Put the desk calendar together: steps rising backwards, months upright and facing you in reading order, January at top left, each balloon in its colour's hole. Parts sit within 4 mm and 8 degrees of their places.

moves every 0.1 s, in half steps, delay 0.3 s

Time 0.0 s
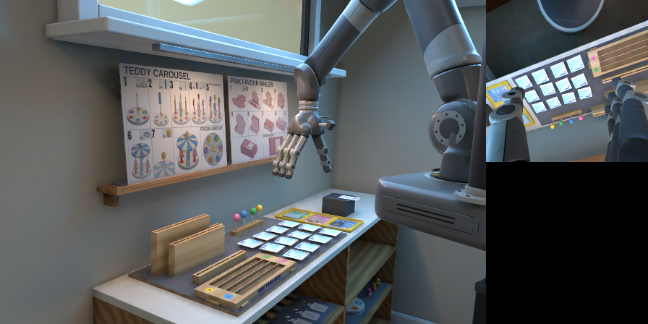C509 R549550560500600500416500445152t500408676i530590678m500590678r470590678e594424494

hold
B502500495
B508500481
B516499462
R502502506 B522499448
B526499442
B526499441
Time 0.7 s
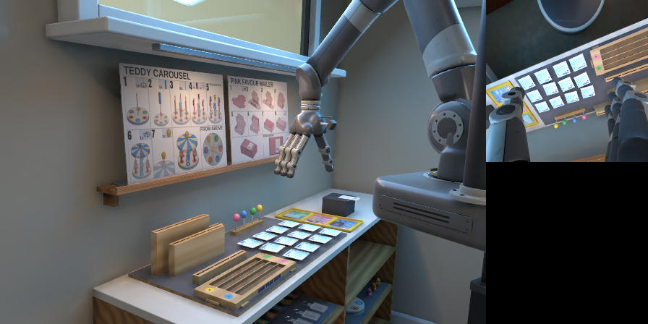C509 R554550567500600500413500450152t500408676i530590678m500590678r470590678e595423498

B523499445
B518499457
B511500474
hold
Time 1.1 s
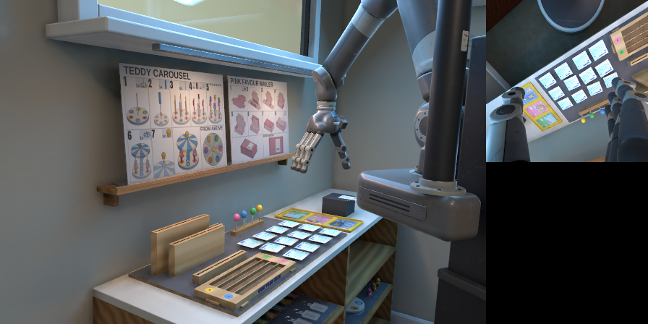C509 R572551587500600500406500466152t500408676i530590678m500590678r470590678e600424512

R496498495
hold
hold
hold
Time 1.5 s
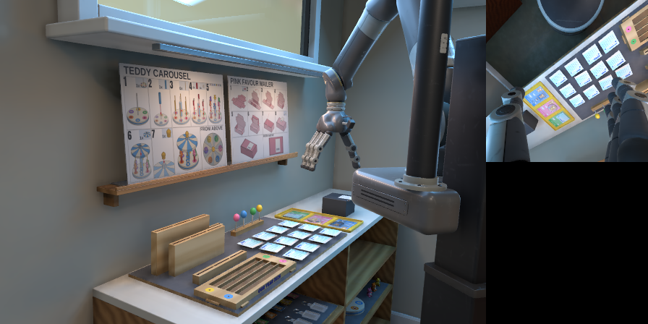C509 R577550591500600500404500471152t500408676i530590678m500590678r470590678e601424515

hold
R486502489500504500500t500502500i500498500m500498500r500498500
R470506476501510502500t500511500i500489500m500489500r500489500
R448510461501516502500t500512500i500488500m500488500r500488500
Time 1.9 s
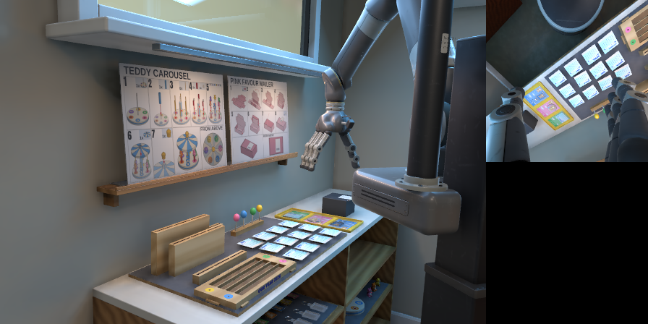C509 R576550591500600500404500471152t500408676i530590678m500590678r470590678e601424515

R434512448499522503500t500510499i500490499m500490499r500490499
R425514443502526504500t500508499i500490499m500490499r500490499
R422514440502526504500t500507500i500489500m500489500r500489500
R420514437500526504500t500506500i500488500m500488500r500488500
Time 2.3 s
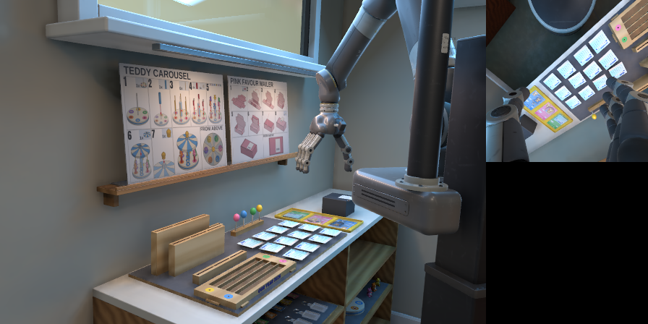C509 R566552584499600500402499482135t500420676i530577678m500577678r470577678e598423512

R420514437500526504500t500507500i500488500m500488500r500488500
R421516438499526503500t500508499i500488500m500488500r500488500
R421514438500526504500t500508499i500488500m500488500r500488500
R419516439500526504500t500509500i500495500m500495500r500495500
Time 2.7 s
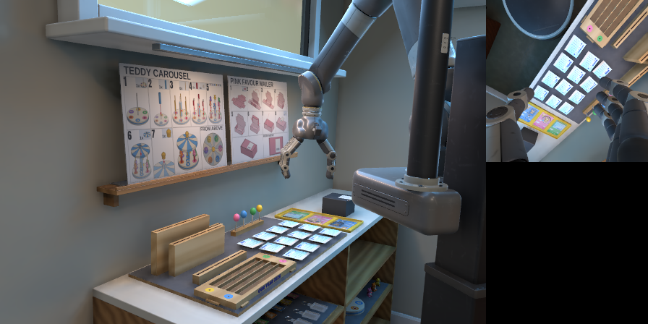C509 R548556570496600502400496503113t500427676i530563678m500563678r470563678e593422508

R420516437500526504500t500510500i500496500m500496500r500496500
R421516438500526504500t500511500
R421514438500526504500t500501500
R419514439500528504500t500508500i500493500m500493500r500493500
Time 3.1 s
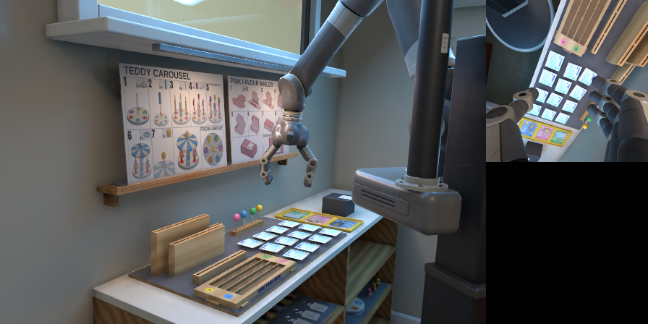C509 R530559556495600503403494523093t500437676i530554678m500554678r470554678e586422505

R421514438502526504500t500504500i500499500m500499500r500499500
R423514440502524504500
R430512445500524504500t500502500
R448510460500518504500
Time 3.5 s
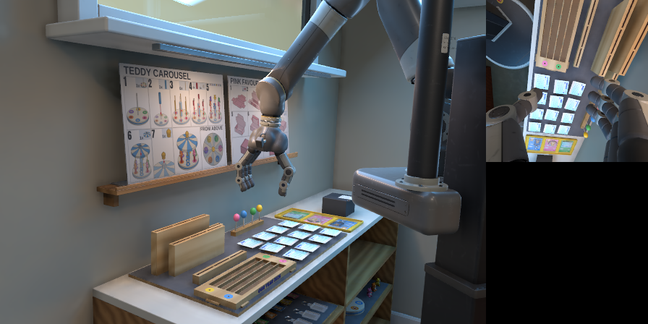C509 R513563543493600504410492543081t500444676i530549678m500549678r470549678e577425502

R465506474500512504500
R483504486
R496500495500502500500
R500500500
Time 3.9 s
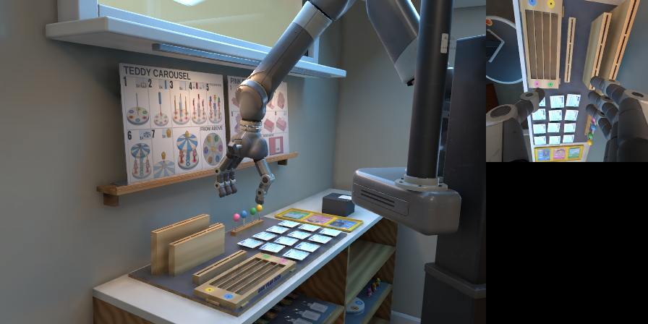C509 R500565533492599506417490555082t500446676i530551678m500551678r470551678e570427499

hold
hold
hold
hold
R497510497t500508500i500492500m500492500r500492500
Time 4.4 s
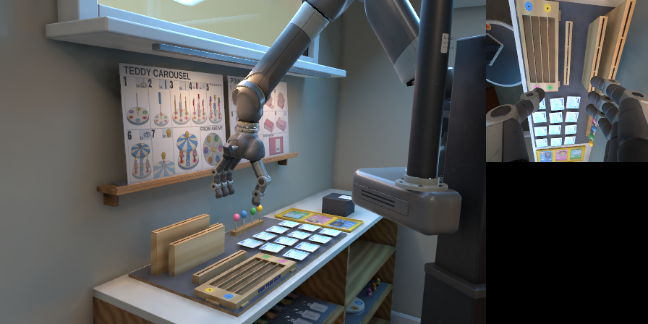C509 R500565533492599506418490556082t500446676i530551678m500551678r470551678e569427499

R491524493t500512500i500488500m500488500r500488500
R488530492t500512500i500488500m500488500r500488500
R488530492499500498500t500512500i500488500m500488500r500488500
R492530492t500512500i500488500m500488500r500488500
R491532493t500512500i500488500m500488500r500488500
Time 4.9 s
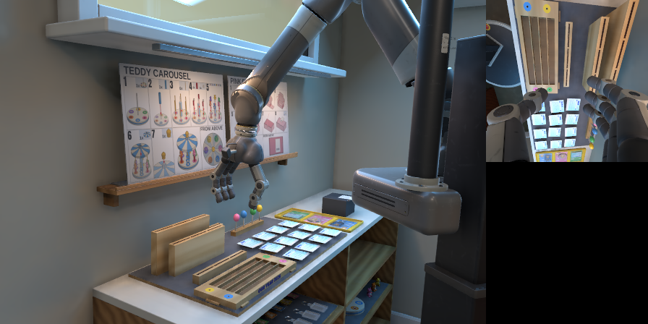C509 R498570531492599506418490556062t500455676i530541678m500541678r470541678e566429500

R490532491498500501500t500505500i500499500m500499500r500499500
R490530491t500508498i500497499m500497499r500497499
R491530493499500498500t500504500i500496500m500496500r500496500
R488530492t500506498i500496499m500496499r500496499
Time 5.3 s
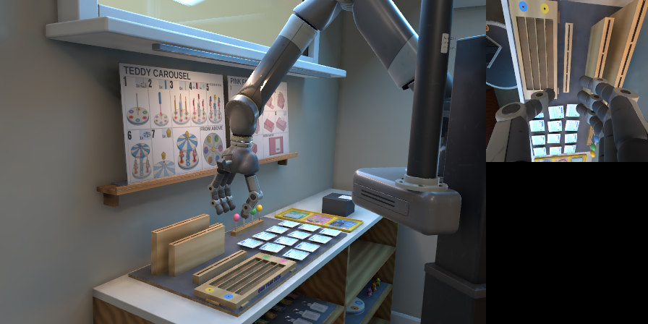C509 R496577530493600505418491556038t500467676i530529678m500529678r470529678e560433502

R490532491t500514496i500493498m500493498r500493498
R491530493t500502500i500499500m500499500r500499500
R491530493500500500500t500506499i500497500m500497500r500497500
R490530491t500495502i500501501m500501501r500501501
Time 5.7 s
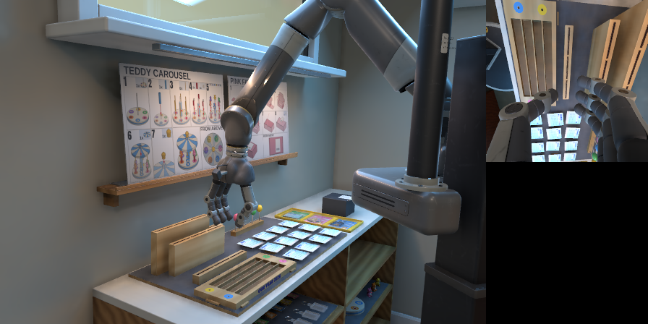C509 R493584528494600504417493556027t500475674i530525677m500525677r470525677e555437503

R490530491497500499500
R491530493i500501501m500501501r500501501
R489530496
R491532493500500500500
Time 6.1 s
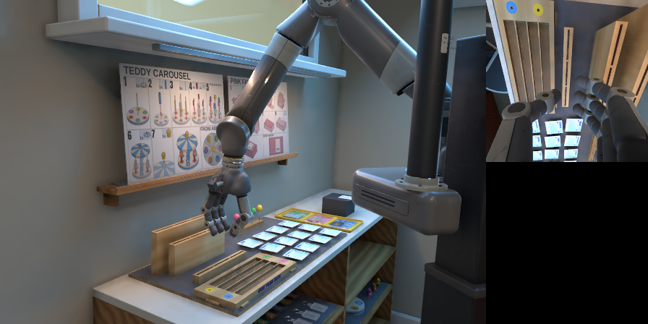C509 R491590526495600504417494556025t500475675i530524677m500524677r470524677e550442504

R492534491
R492536492499500498500
R494536496
R496534500
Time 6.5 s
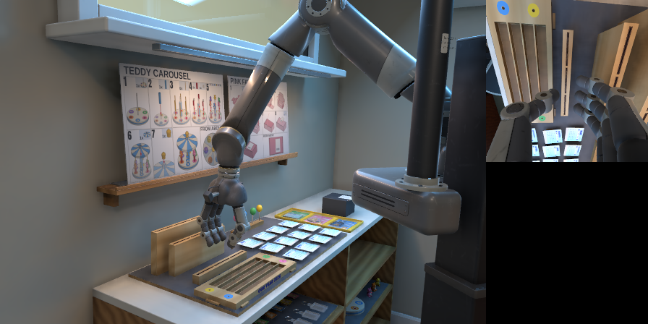C509 R489598525495600503417494556028t500473675i530525678m500525678r470525678e544447505

R500522500
R500508500
hold
hold
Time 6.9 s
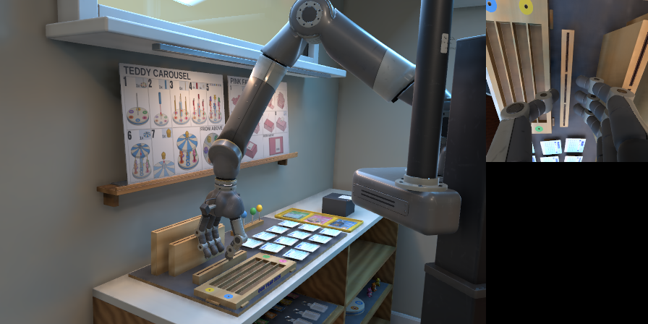C509 R488605524496600503417495556028t500473675i530525678m500525678r470525678e540452506

hold
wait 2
R502508499
R502516499
R500518500
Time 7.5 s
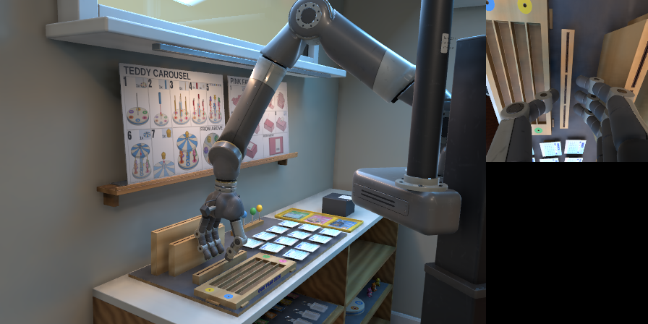C509 R488605524496600503417495556028t500473675i530525678m500525678r470525678e540452506

R498514501
R500512500
R500510500
R500506500
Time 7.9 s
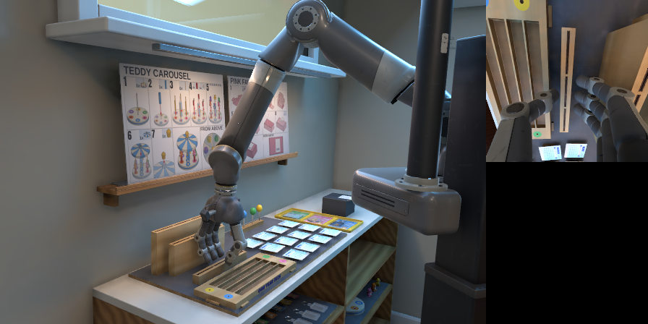C509 R487608524496600503417495556028t500473675i530525678m500525678r470525678e539454506

R500504500t500503500i500496500m500496500r500496500
R500504500t500502500i500498500m500498500r500498500
R502502499t500509497i500495498m500495498r500495498
Rt500501500i500499500m500499500r500499500
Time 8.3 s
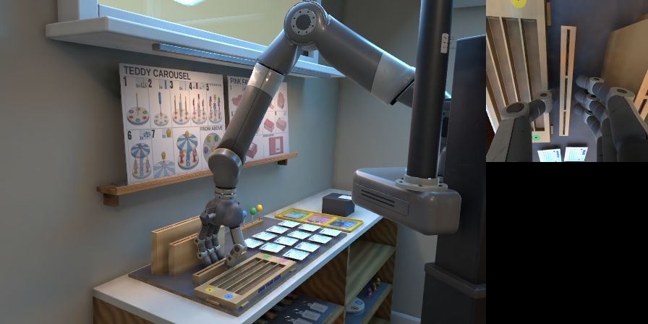C509 R487610524496600503417495556027t500474675i530524678m500524678r470524678e538456506

Rt500506498i500496499m500496499r500496499
R500500500t500510496i500493498m500493498r500493498
Rt500518493i500490497m500490497r500490497
Rt500519492i500490496m500490496r500490496
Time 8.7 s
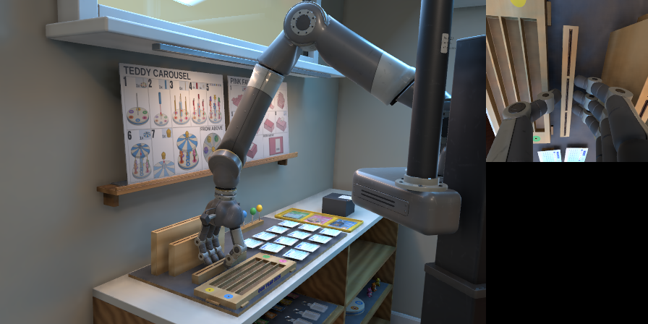C509 R488610524496600503417495556020t500477675i530521678m500521678r470521678e538456506

R500496500t500519492i500489496m500489496r500489496
R500492500
R502486499
R502482499
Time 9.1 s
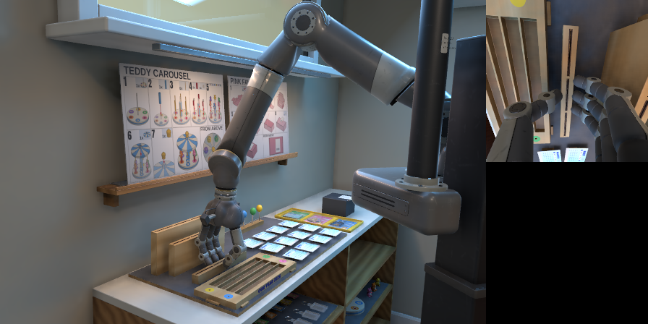C509 R487610524496600503417495556016t500480674i530519677m500519677r470519677e538456506

R500478500
R500476500
R501480502
R501486502
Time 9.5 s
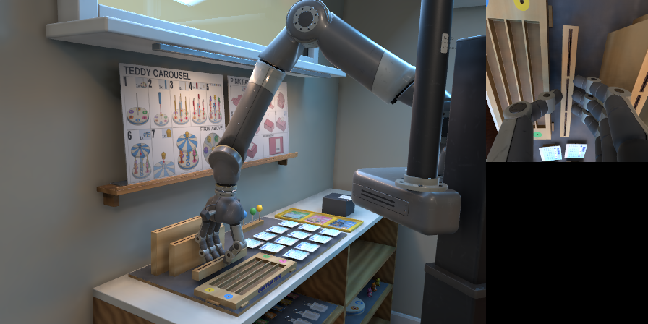C509 R488607524496600503417495556016t500480674i530519677m500519677r470519677e539453506

R500494500
hold
hold
hold
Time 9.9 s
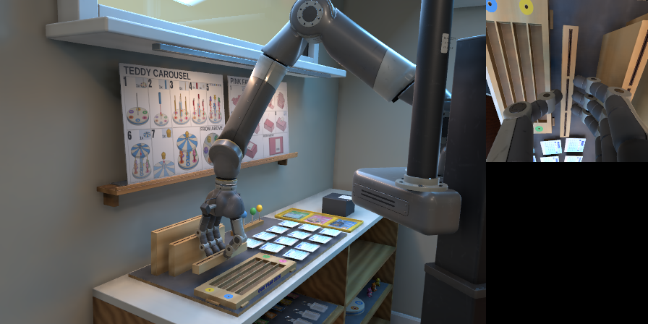C509 R488603524496600503417495556016t500480674i530519677m500519677r470519677e541451505

R512498493
R527498482501500502500
R545498467503500503500
R557498456
R566498447503500501500
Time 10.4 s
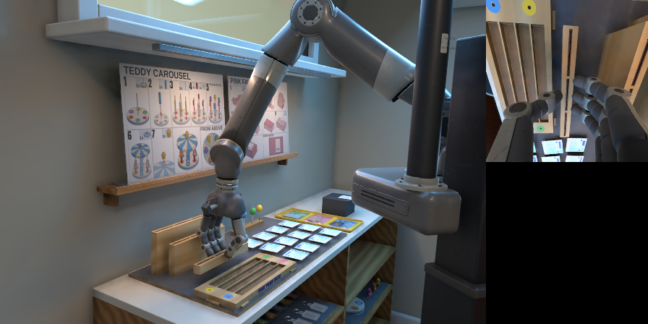C509 R490603522495600503417495556016t500480674i530519677m500519677r470519677e542450504

R573498447503500503500
R571498447
R562500453501500502500
R543510468
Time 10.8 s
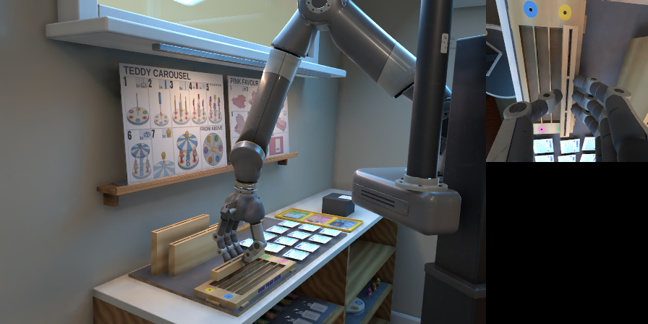C509 R504603511493600506417491556016t500480674i530519677m500519677r470519677e545443496

R525516483
R512512493
R504504498
R502500499
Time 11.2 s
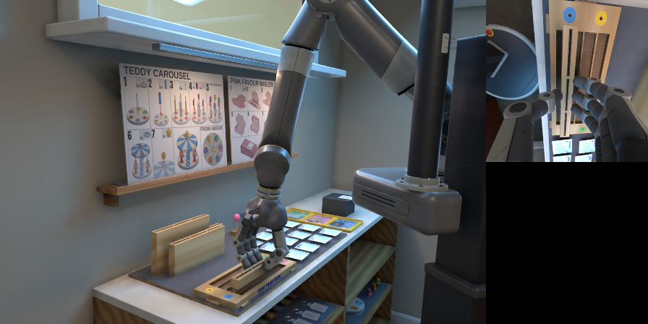C509 R514605504492599506418490556016t500480674i530519677m500519677r470519677e546441490

hold
hold
hold
hold
R500500500
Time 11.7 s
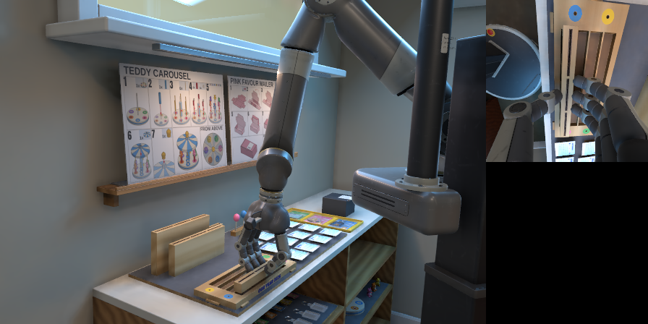C509 R515605504492600506418490556016t500480674i530519677m500519677r470519677e545441490

R502504499
R504506500
R503506501
R500506500
R500506500
R502506499
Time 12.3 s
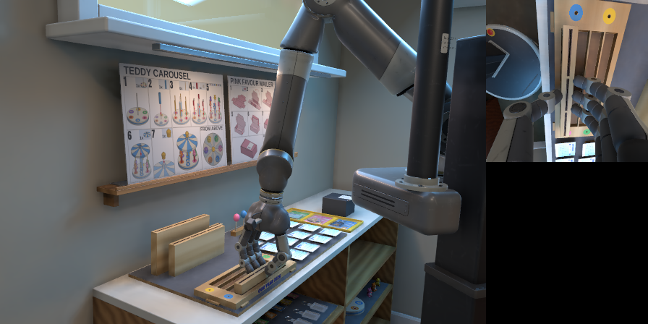C509 R515606504492600506418490556016t500480674i530519677m500519677r470519677e544442490

R500506500501500502500
R501504502
R503504501
R501504502500500500500
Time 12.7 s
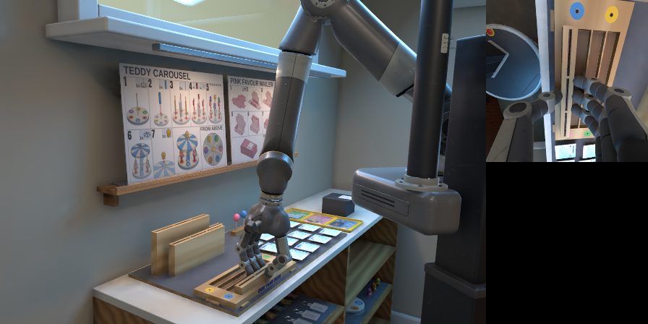C509 R515608503492600506418490556016t500480674i530519677m500519677r470519677e543443490

hold
hold
R500500500
hold
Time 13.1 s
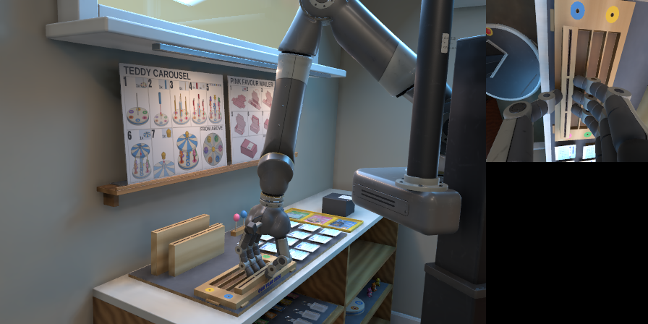C509 R515608503492599507417490555016t500480674i530519677m500519677r470519677e543443490

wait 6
Rt500518493i500490497r500490497
Rt500509497i500495499m500495499r500495499
Rt500499500i500501500m500501500r500501500
Rt500498500i500502500m500502500r500501500
Rt500497500i500503500m500503500r500503500
hold
Rm500502500
Rt500498500i500502500m500502500r500502500
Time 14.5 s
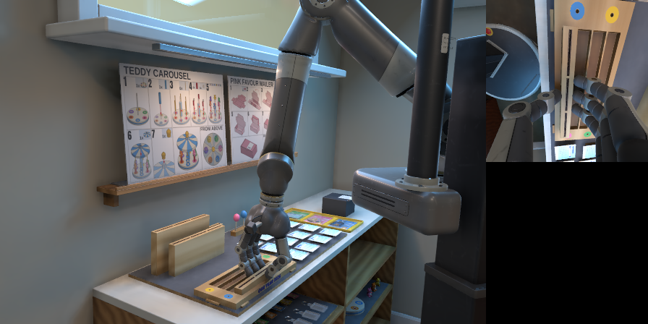C509 R515608503492599506417490555021t500477674i530521677m500521677r470521677e543443490

Rt500497501i500503500m500503500r500503500
Rt500497501
Rt500497501
Rr500501501
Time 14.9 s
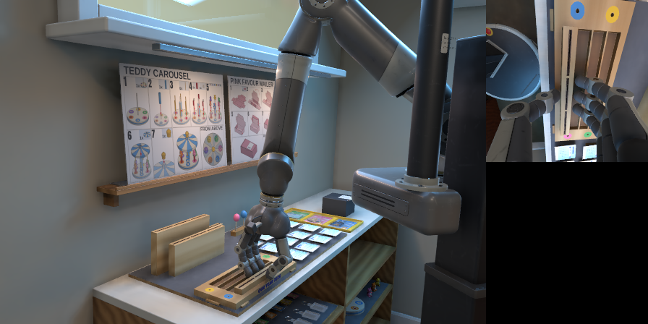C509 R515608503492599506417490556026t500475674i530524678m500524677r470524677e543443490

Ri500501501
hold
R500490500i500501500
R500476500
R497464514501500502500
R492456536505500507500t500498501i500501500m500502501r500501500
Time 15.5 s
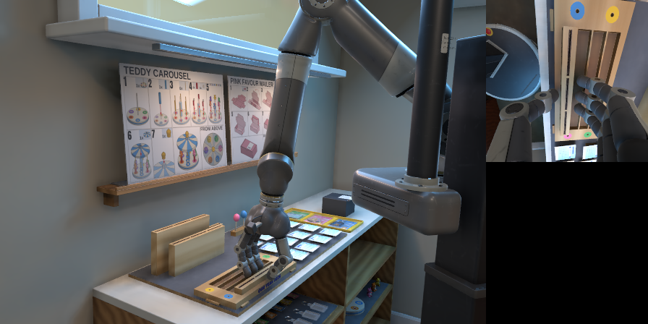C509 R515607503492599506417490556030t500472675i530526678m500526678r470526678e544443490

R486462563507500512500t500497500i500502500m500503500r500503499
R481476587510498518500t500497500i500502500m500503500
R476484600511498519500r500502500
R472486602513500520500
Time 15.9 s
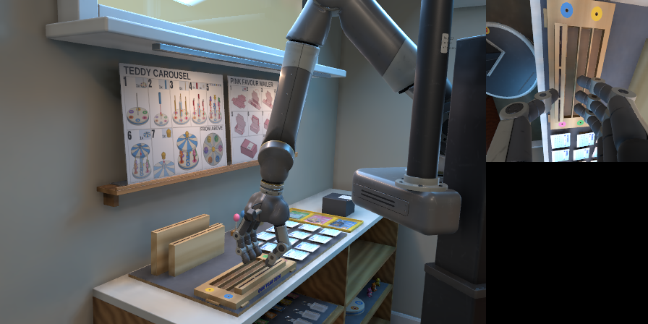C509 R513599511487599510418484555033t500471676i530527678m500527678r470527678e551437491

R467488599515502520500
R462488597514504518500
R471478598513504516500
R484462594513502514500
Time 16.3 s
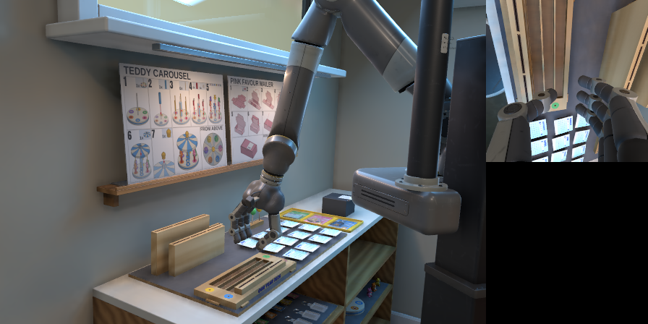C509 R507596533472594519422467552036t500469676i530528678m500529678r470529678e553438500

R484462588513498514500
R475478583511496515500
R454510570508498514500
R435542550508500514500
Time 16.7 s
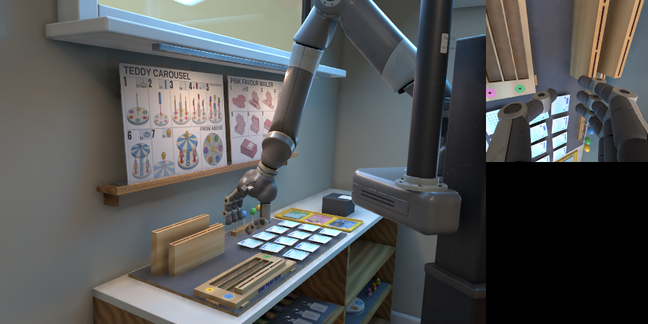C509 R501589554462588527426453549036t500469676i530528678m500529678r470529678e557438508

R425558537508500514500
R425558533506500513500
R439544531504502509500
R457526525
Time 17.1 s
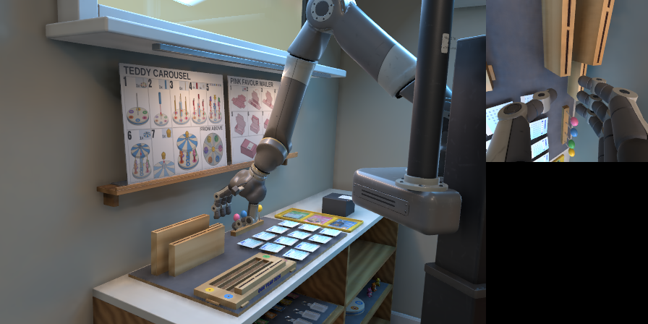C509 R488596567453583532431444545036t500469676i530528678m500529678r470529678e549449516

R471510515
hold
R498500501
hold
